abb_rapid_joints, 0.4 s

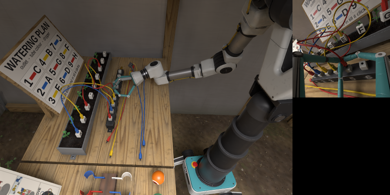R joints -8 17 9 73 -65 26 -128, 600 -359 70, 93 22 -29, -16 -45 -88, 10, tips 0 -10 166, 12 8 169, -9 3 166. Torso joints 528. Base. Camera 473 331 786, -8 -65 -76, -99 11 1
MoveAbsJ [-8.2,17.4,8.7,73.2,-64.5,26.2,-128.4], vmax, fine, tool0;
g_MoveTo 9.8;
Set_thumb [0.0,-9.8,165.9];
Set_index [12.4,7.5,168.6];
Set_middle [-9.2,2.7,166.4];
Set_torso [527.9];
Set_base [0.0,0.0,0.0];

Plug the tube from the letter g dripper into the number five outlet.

MoveAbsJ [-9.7,23.3,3.7,76.2,-69.4,21.2,-119.2], vmax, fine, tool0;
g_MoveTo 0.0;
Set_thumb [0.0,-6.4,164.7];
Set_index [5.4,3.2,164.3];
Set_middle [-6.6,3.7,165.4];
Set_base [-0.1,0.0,0.0];
